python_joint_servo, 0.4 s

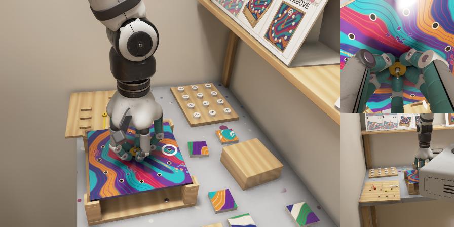R joints 46 31 126 0 23 -94, 349 -294 81, 0 0 -100, 66 75 0, 22, tips 0 -19 147, 18 -6 147, 12 16 147, -11 15 147, -18 -6 148. Torso joints 787. Base. Camera -54 -497 510, 77 25 -59, 35 -94 5
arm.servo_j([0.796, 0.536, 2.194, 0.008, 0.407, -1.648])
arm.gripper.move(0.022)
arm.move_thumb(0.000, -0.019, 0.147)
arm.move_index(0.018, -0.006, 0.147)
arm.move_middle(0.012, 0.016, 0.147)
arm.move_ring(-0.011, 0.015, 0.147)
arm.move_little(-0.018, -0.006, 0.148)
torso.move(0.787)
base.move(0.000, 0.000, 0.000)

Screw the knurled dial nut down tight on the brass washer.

arm.servo_j([0.796, 0.537, 2.194, 0.009, 0.407, -1.648])
arm.gripper.move(0.004)
arm.move_thumb(0.000, -0.004, 0.139)
arm.move_index(-0.001, 0.000, 0.135)
arm.move_middle(-0.001, 0.000, 0.135)
arm.move_ring(0.001, 0.000, 0.135)
arm.move_little(0.002, 0.001, 0.135)
